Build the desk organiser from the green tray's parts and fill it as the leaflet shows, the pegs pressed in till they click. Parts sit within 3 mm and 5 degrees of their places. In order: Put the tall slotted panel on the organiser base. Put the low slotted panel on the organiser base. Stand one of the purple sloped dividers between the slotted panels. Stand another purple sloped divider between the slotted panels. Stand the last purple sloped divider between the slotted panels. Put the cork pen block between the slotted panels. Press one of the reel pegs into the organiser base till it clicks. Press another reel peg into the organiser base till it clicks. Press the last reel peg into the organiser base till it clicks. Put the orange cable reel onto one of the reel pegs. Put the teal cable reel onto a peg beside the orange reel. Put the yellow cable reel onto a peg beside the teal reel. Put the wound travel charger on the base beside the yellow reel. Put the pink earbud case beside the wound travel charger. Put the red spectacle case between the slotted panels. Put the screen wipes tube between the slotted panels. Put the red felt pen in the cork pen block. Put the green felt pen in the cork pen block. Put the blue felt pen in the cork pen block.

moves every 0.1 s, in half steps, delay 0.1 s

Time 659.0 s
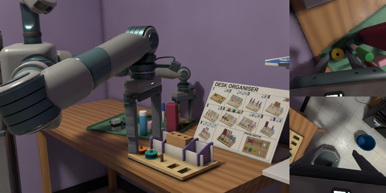C510 R497573473500600500457500410128e443529412 L546628715500600500414500450069e462547709

hold
hold
L498484499
L498460499
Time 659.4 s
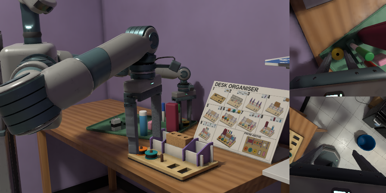C510 R497573473500600500457500410128e443529412 L546628715500600500413500450049e462547709

L498428499
L496398499e497446510
L495374495500498500500e497434510
L496358493e500428506
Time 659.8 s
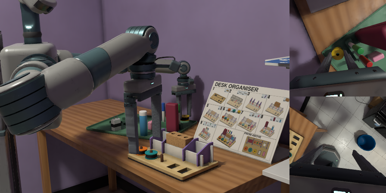C510 R497573473500600500457500410128e443529412 L546618715500600500413500450049e461543710

L494350486e501426504
L491348479499498502500e502426499
L489362472499498502500e503434497
L489390466500496500500e501446498
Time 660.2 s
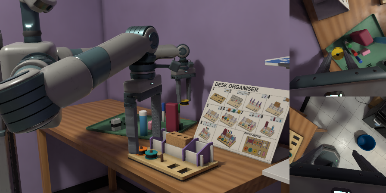C510 R497573473500600500457500410128e443528412 L545596713500600500414500450049e460532712

L487422459500494500500
L484454448500494500500
L478478425499490502500
L473496399498488501500
